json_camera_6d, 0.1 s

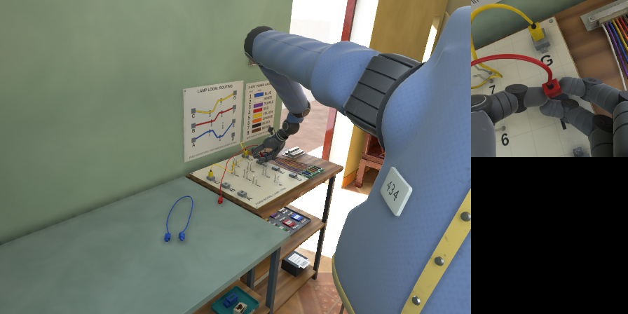R 120 6 1612, -48 54 69, 85 10 51, 0, tips 0 -13 158, 15 20 161, -15 -1 158. Base. Camera 684, 5 -92 -40
{"arm": {"position": [0.120, 0.006, 1.612], "rotation": [-0.208, -0.835, 0.509, 0.854, 0.099, 0.511], "gripper": 0.000, "thumb": [0.000, -0.013, 0.158], "index": [0.015, 0.020, 0.161], "middle": [-0.015, -0.001, 0.158]}, "base": [0.000, 0.000, 0.000]}

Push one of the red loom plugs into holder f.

{"arm": {"position": [0.119, 0.006, 1.614], "rotation": [-0.136, -0.853, 0.504, 0.867, 0.144, 0.477], "gripper": 0.000, "thumb": [0.000, -0.010, 0.156], "index": [0.015, 0.015, 0.159], "middle": [-0.015, 0.000, 0.158]}, "base": [0.000, 0.000, 0.000]}
